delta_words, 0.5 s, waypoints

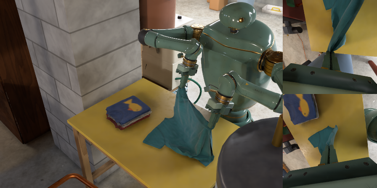R 184 866 1298, -23 97 -13, 75 26 61, 3. L 275 866 985, -29 94 -18, 84 34 42, 4. Base. Camera 1098, -2 58 82, 100 3 0

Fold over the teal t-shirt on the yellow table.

R left 26 up 31 near 21 tipaway 0 close 3 L left 21 up 22 near 20 tipleft 1 close 4
